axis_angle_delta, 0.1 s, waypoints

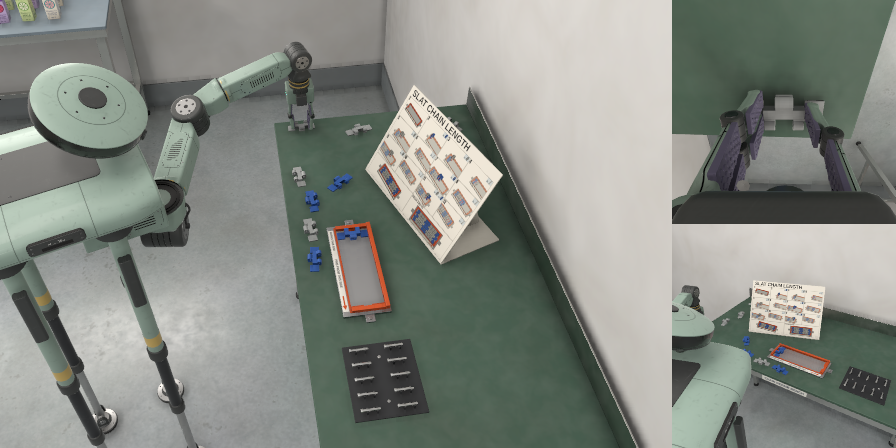R 763 328 906, 0 0 -100, -96 28 0, 42. Base. Camera 70 -1339 2349, 30 61 -73, 90 -44 -1

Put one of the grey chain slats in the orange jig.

position: 0.0 -0.4 3.0; gripper: 3.4
base: 0.0 0.0 0.0
